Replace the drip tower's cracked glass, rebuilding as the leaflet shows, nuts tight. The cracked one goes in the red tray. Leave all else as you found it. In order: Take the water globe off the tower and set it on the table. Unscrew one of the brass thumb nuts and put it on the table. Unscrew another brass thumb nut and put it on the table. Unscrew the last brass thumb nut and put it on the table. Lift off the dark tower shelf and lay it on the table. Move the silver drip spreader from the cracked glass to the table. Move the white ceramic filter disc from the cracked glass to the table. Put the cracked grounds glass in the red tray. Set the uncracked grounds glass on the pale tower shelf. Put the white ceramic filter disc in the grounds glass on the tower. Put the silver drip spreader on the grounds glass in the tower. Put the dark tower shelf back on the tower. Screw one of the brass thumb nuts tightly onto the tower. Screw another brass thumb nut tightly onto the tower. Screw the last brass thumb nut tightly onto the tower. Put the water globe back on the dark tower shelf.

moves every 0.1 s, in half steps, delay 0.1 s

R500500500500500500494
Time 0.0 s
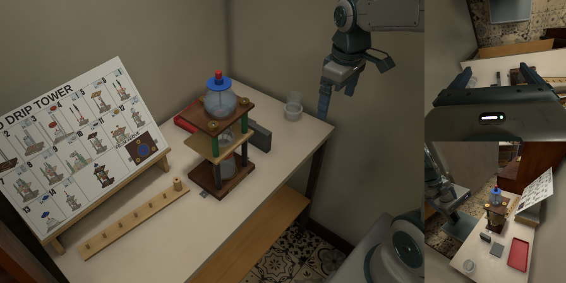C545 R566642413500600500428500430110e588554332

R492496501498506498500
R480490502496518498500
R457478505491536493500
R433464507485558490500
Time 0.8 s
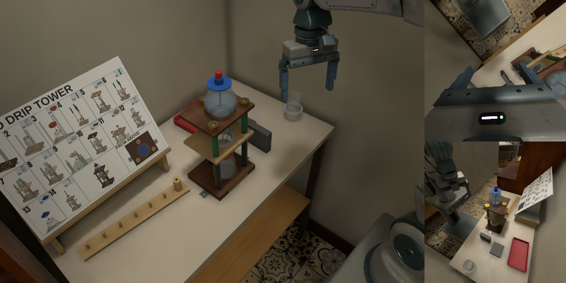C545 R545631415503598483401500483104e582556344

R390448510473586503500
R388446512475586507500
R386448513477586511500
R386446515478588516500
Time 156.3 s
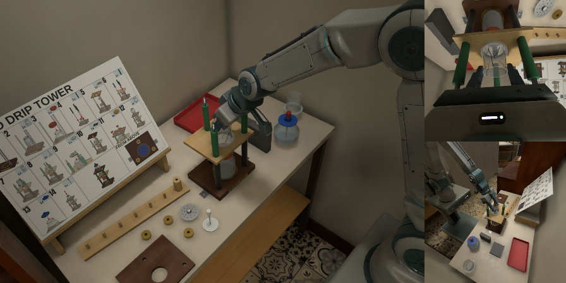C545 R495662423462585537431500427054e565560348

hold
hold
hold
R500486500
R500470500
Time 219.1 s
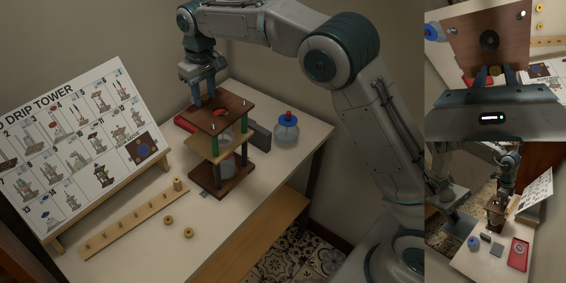C545 R485648432501600500431501427037e544577368

R500500500500382502500
R500500500500382500500
R500498500500382500500
R500500500500382500500
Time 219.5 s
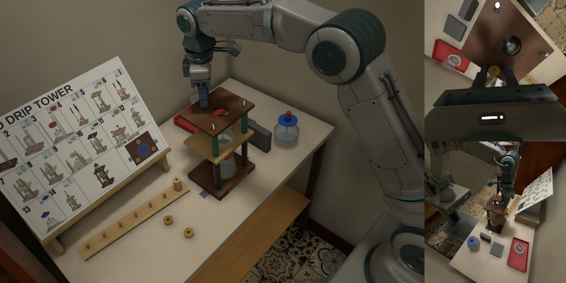C545 R484648432501600500508500400037e548576371

R500500500500382502500
R500500500500382502500
R502500500500384500500
R500500500502384500500
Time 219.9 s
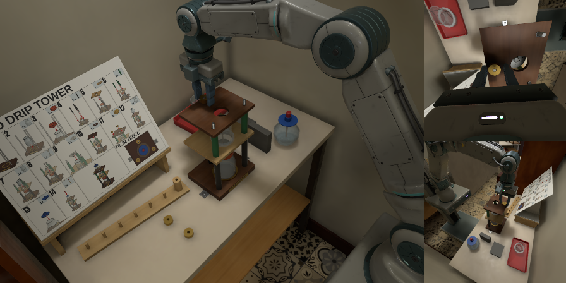C545 R485648432500600500579500438037e551577374

R500500500500382500500
R500500500500382502500
R500500500500382502500
R500500500500392500500
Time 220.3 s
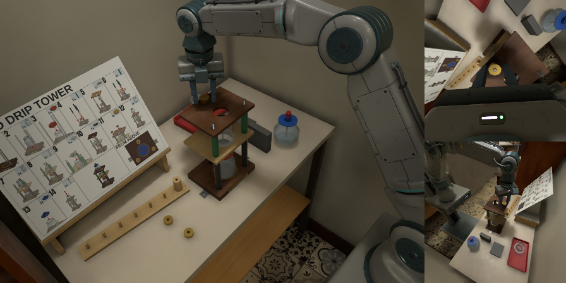C545 R485648432500600500599500516037e554578378

R500500500500418500500
R500500500500444500500
R500498500500458500500
R500500500500460500500
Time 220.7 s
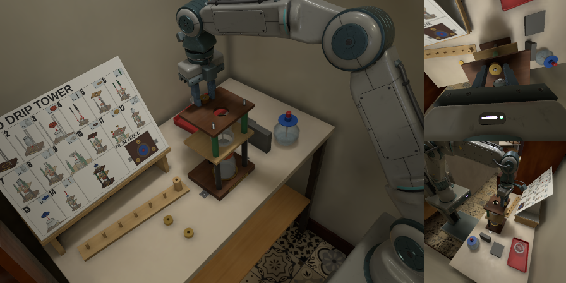C545 R485648432500600500576500565037e556579381

R500502500500460500500e521514527
R502500500500468500500e532522542
R502498502500482500500
hold
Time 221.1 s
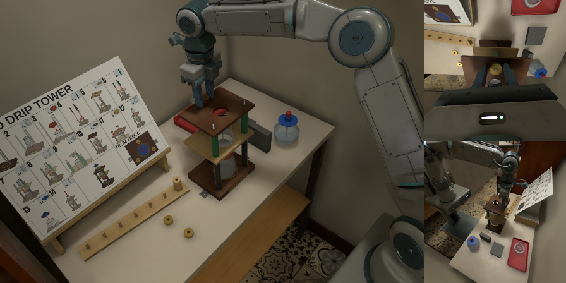C545 R485648432500600500558500581037e560581386

hold
hold
R500500500500502502463
hold
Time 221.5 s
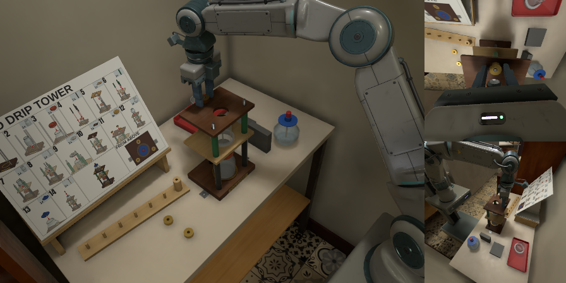C545 R485648432500600500557500582037e560582387

R500500498500500500500
hold
R500500498500520500500
R500500498500564500500
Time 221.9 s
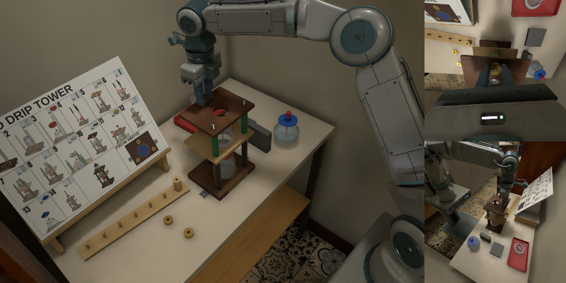C545 R485648432500600500558500581027e561582387

R500500498500602500500
R500500498500616500500
R500500498500618500500
R500500500500620500500
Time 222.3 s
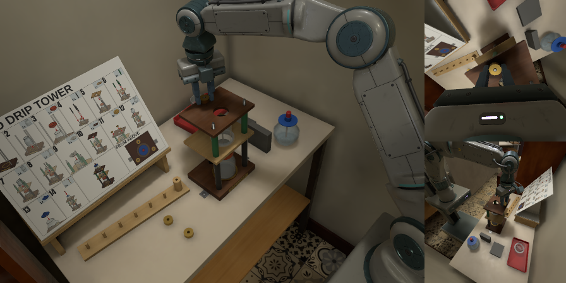C545 R484648432500600500596500527027e559580383

R502500500500620500500
R502500498500618500500
R502500498498618500500
R502500498498618500500
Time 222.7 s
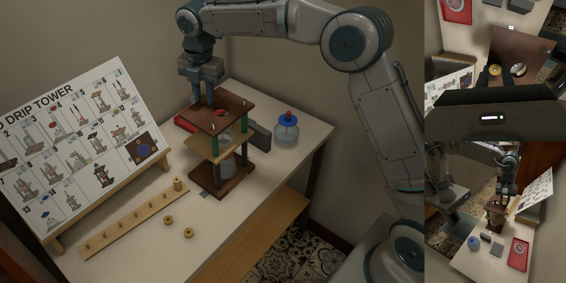C545 R484648432500600501585501447027e555578379

R504500498500618500500
R504498498498618500500
R504498496498620500500
R504498496498620498500
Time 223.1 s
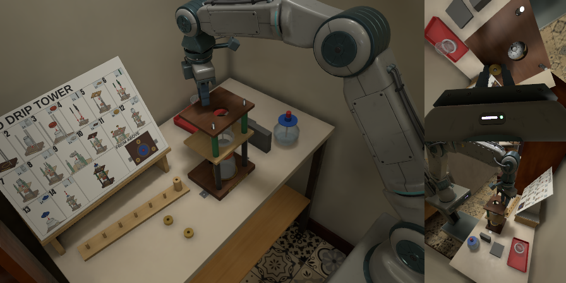C545 R484648432500600501518501402027e552577376

R504498496498618498500
R505498494498618498500
R505498494498618498500
R505498494498618500500
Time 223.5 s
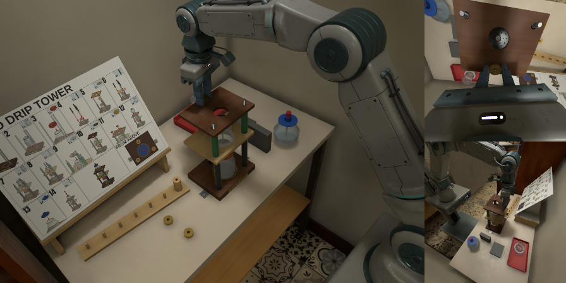C545 R484648433500600501439501421027e549577372

R505498494498618500500
R505498494496618500500
R503498494496618500500
R503498494498618500500
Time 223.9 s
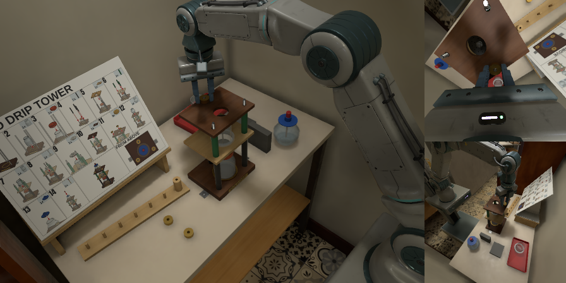C545 R484648433500600501402500481027e546576369

R503498494498618500500
R501498494498618500500
R501498494498618500500
R501498494498618500500
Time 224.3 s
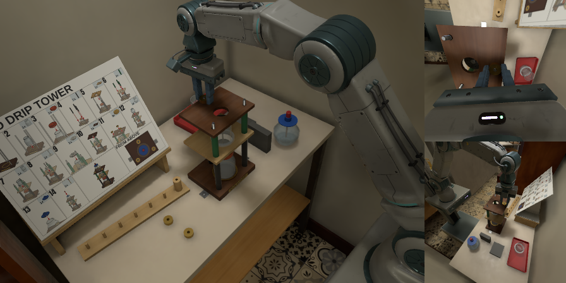C545 R485648433500600501426500567027e542577366

R501498494498618500500
R500498496498618500500
R498498496498618500500e489504491
R498498496498618500500
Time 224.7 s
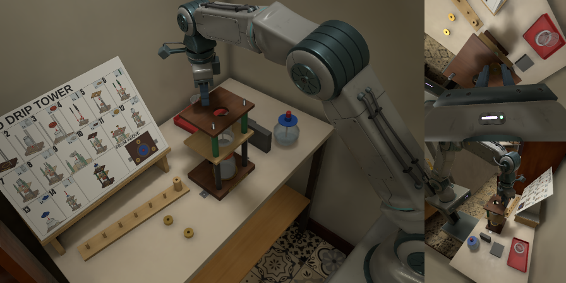C545 R485648432500600501500499600027e539577363

R498498496498604500500
R498498498498576500500
R498498498498552502500
R498498498498542502500
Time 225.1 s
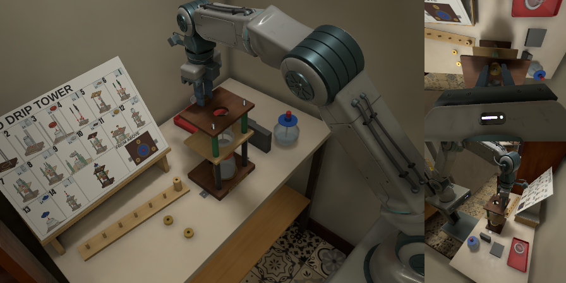C545 R485648432500600501560499580027e536578361

R500498498498540502500e487506492
R500500498496540500500e466518480
R500500498498530502500e460522477
R500500498498514502500
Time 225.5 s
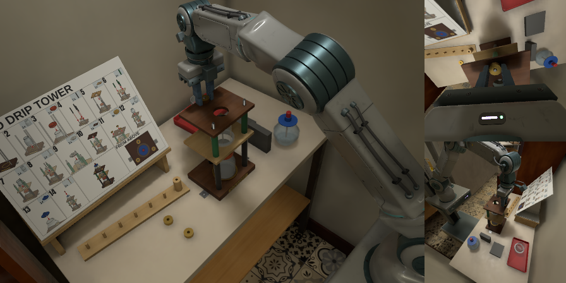C545 R485648432500600501578499562027e533580358

hold
hold
R500500500498500502510
hold
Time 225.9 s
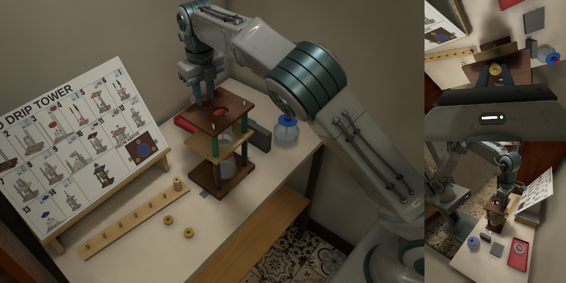C545 R485648432500600501582499557027e530582356

hold
hold
R500498500500490500500
R500498500500450500500
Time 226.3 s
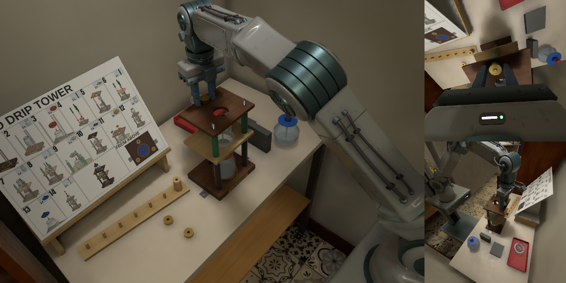C545 R484648432499600500582500557037e530582356

R500500500500408500500
R502500500500386502500
R500500500502382502500
R500498500502382502500
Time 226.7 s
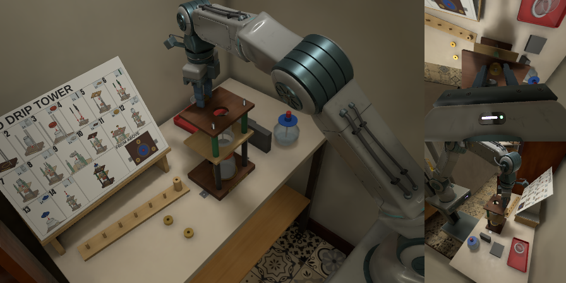C545 R485648432500600500532500595037e533580359

R500500500500382502500
R500498500500382502500
R500500500500382502500
R500500498502382500500
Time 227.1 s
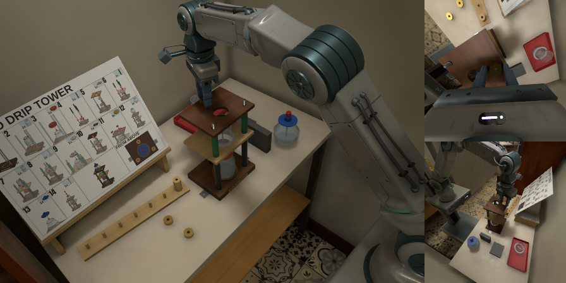C545 R485647432500600500452500588037e537579362

R500500500502382500500
R500498500500382502500
R500498500500382502500
R500500500500384500500
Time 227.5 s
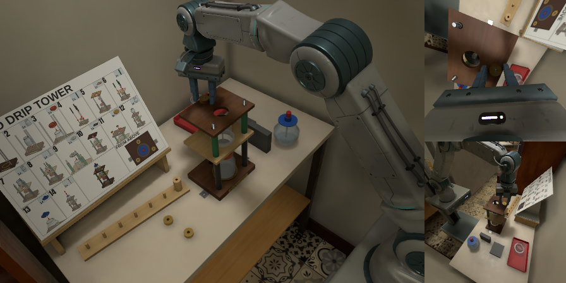C545 R484647432500600500403500524037e540578365

R500500500500384500500
R500500500500382500500
R502500502500382502500
R500500500500382502500
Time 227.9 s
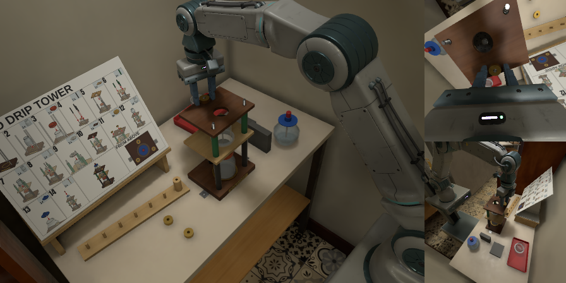C545 R484648432500600500417500444037e544577368

R500500500500382500500
R500500500502382500500
R500500500502382500500
R502500500500382502500
